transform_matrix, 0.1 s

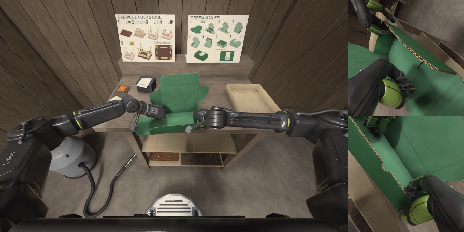R 476 -140 902, 11 -20 -97, 94 35 3, 22, tips 15 28 125, 24 66 125, 6 64 125, -10 40 66, -22 39 59. L 541 84 879, 44 -1 -90, 4 100 1, 0, tips 13 -33 124, 22 -43 123, 6 -47 122, -10 -44 56, -22 -42 51. Base. Head 0 49. Camera 97 0 1409, 66 0 -75, 0 -100 0
right matrix: -0.330 0.938 0.106 0.476 0.917 0.346 -0.201 -0.140 -0.226 0.031 -0.974 0.902; gripper: 0.022; thumb: 0.015 0.028 0.125; index: 0.024 0.066 0.125; middle: 0.006 0.064 0.125; ring: -0.010 0.040 0.066; little: -0.022 0.039 0.059
left matrix: -0.897 0.039 0.441 0.541 0.038 0.999 -0.011 0.084 -0.441 0.007 -0.898 0.879; gripper: 0.000; thumb: 0.013 -0.033 0.124; index: 0.022 -0.043 0.123; middle: 0.006 -0.047 0.122; ring: -0.010 -0.044 0.056; little: -0.022 -0.042 0.051
base: 0.000 0.000 0.000
head: -0.001 0.851

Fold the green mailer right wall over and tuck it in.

right matrix: -0.336 0.939 0.081 0.475 0.915 0.345 -0.210 -0.143 -0.225 0.003 -0.974 0.892; gripper: 0.023; index: 0.024 0.065 0.125; middle: 0.005 0.067 0.126; ring: -0.011 0.041 0.067; little: -0.021 0.039 0.059
left matrix: -0.908 0.037 0.418 0.538 0.035 0.999 -0.013 0.087 -0.418 0.002 -0.908 0.866; thumb: 0.021 -0.074 0.102; index: 0.017 -0.028 0.114; middle: 0.005 -0.034 0.114; little: -0.021 -0.041 0.051
head: 0.000 0.848
